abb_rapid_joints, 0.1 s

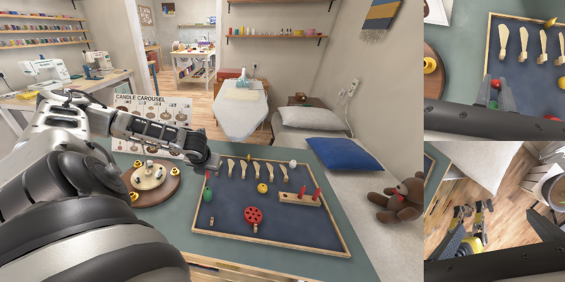R joints 161 65 -120 108 128 -115 44, 300 -320 454, 0 0 -100, 0 -100 0, 110. L joints 25 90 -50 125 43 -63 -96, 380 429 104, 42 27 -87, 55 -84 0, 13. Torso joints 417. Base. Head 50 34. Camera 97 68 539, 53 63 -56, 77 -64 0
T_ROB_R: MoveAbsJ [161.0,65.4,-120.3,108.3,127.9,-115.2,43.9], vmax, fine, tool0;
T_ROB_R: g_MoveTo 110.0;
T_ROB_L: MoveAbsJ [24.9,89.7,-50.3,124.6,42.6,-62.7,-95.9], vmax, fine, tool0;
T_ROB_L: g_MoveTo 13.1;
Set_torso [417.2];
Set_base [0.0,0.0,0.0];
Set_head [49.9,34.0];

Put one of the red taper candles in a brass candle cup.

T_ROB_L: MoveAbsJ [21.5,101.8,-54.9,124.7,43.4,-48.7,-94.0], vmax, fine, tool0;
T_ROB_L: g_MoveTo 0.0;
